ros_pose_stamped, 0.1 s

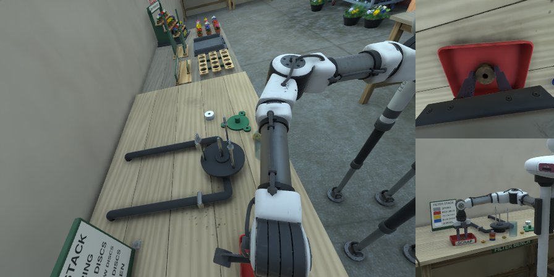R 645 455 29, 0 0 -100, 22 -98 0, 41. Base. Camera 673 526 534, 23 -68 -70, -97 -14 -19
pose: {position: {x: 0.6446, y: 0.4554, z: 0.0289}, orientation: {x: -0.994, y: -0.109, z: -0.002, w: 0.002}}
gripper: {position: 0.0407}
base: {forward: 0.0000, left: 0.0000, turn_left: 0.000}

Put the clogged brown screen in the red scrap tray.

pose: {position: {x: 0.6447, y: 0.4556, z: 0.0288}, orientation: {x: -0.994, y: -0.109, z: -0.001, w: 0.003}}
gripper: {position: 0.0547}
base: {forward: -0.0001, left: 0.0000, turn_left: 0.000}
